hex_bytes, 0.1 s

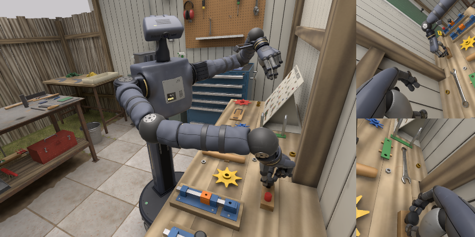R 261 453 455, 0 100 1, 81 -1 58, 25, tips 15 24 124, 24 63 126, 6 64 126, -10 40 66, -21 39 59. L 391 206 809, 28 92 -26, 15 23 96, 47, tips 15 -16 124, 24 -78 126, 7 -78 125, -10 -40 66, -21 -39 59. Base. Camera 508, -3 42 90, 100 8 0

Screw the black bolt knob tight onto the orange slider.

800800800800800800EA480081E7FD7FF7F27FA8007F27FD8008007F38057FF7EC80080080080080080080B800800800800800800800800800800800800800800800800800800
